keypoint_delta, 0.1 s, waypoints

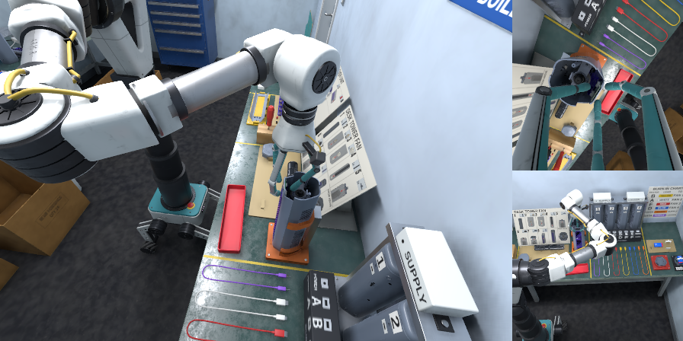R 87 442 355, 0 100 0, -99 0 12, 33, tips 0 -23 199, 20 12 199, -20 12 199. Base. Camera 754, 3 74 68, 100 -4 0

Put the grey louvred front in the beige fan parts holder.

R500499499490500503510500501t500506500i495497500m505497500 B500500500
